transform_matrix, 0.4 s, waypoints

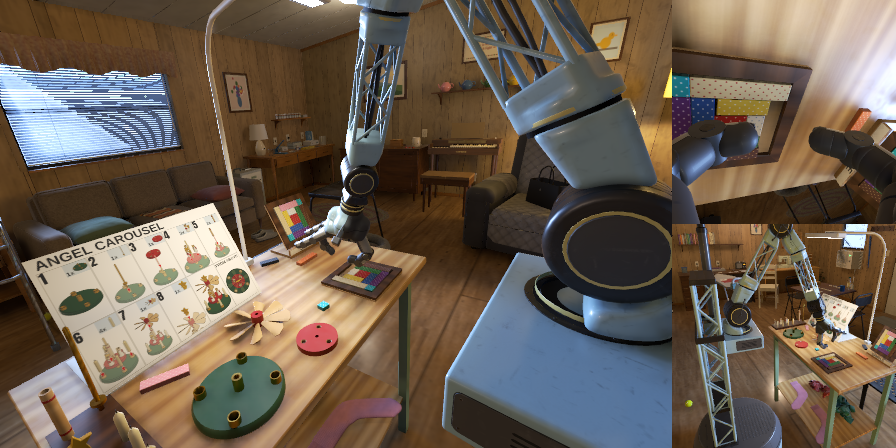R 608 -117 99, 37 -12 -92, 90 30 32, 40, tips 0 -33 158, 30 122 159, 0 30 160, -30 123 158. Base. Camera 91 484 493, 62 -71 -35, -77 -64 -7
matrix: -0.234 0.898 0.373 0.608 0.946 0.298 -0.124 -0.117 -0.223 0.324 -0.920 0.099; gripper: 0.040; thumb: 0.000 -0.033 0.158; index: 0.030 0.122 0.159; middle: 0.000 0.030 0.160; ring: -0.030 0.123 0.158
base: 0.000 0.000 0.000

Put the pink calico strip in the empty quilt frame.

matrix: -0.579 0.689 0.436 0.638 0.741 0.667 -0.071 -0.045 -0.339 0.282 -0.897 0.108; gripper: 0.041; thumb: 0.000 -0.034 0.158; index: 0.030 0.125 0.156; ring: -0.030 0.125 0.157
